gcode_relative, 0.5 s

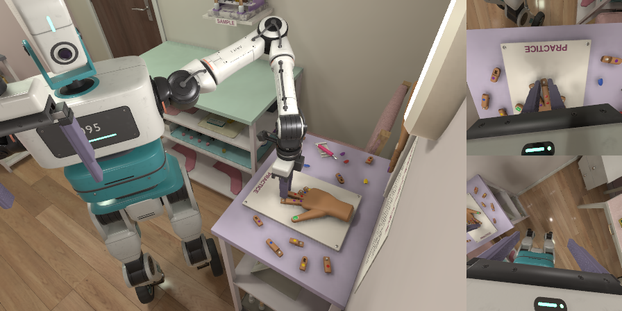R 372 -25 422, 0 0 -100, 0 -100 0, 128. L 251 470 30, 0 0 -100, -68 73 0, 21. Base. Camera 751 183 739, -70 18 -69, 32 94 -9

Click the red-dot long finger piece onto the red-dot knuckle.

T2 G91 G1 X25.5 Y22.7 Z12.2 A0.1 B-0.1 C0.9 S20.5
